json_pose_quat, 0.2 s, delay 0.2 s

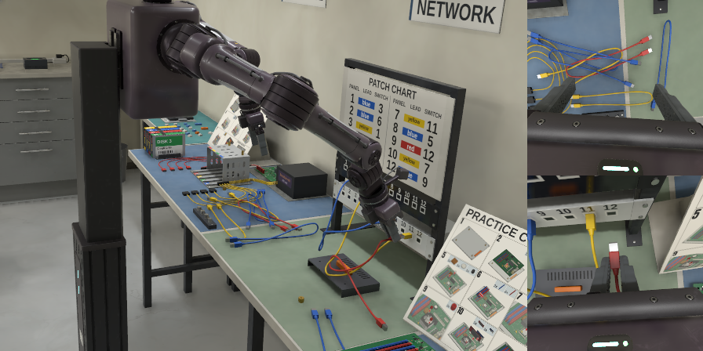R 551 -395 177, 51 0 -86, 0 -100 0, 13. L 445 197 258, 25 -5 -97, -18 -98 0, 110. Base. Camera -388 -1567 805, 41 85 -31, 91 -42 4
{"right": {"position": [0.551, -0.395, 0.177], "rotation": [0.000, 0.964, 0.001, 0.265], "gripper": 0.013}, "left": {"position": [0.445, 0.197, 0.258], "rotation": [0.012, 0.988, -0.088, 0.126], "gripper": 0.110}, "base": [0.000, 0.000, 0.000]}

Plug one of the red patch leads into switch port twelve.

{"right": {"position": [0.588, -0.395, 0.157], "rotation": [0.001, 0.964, -0.005, 0.265], "gripper": 0.000}}
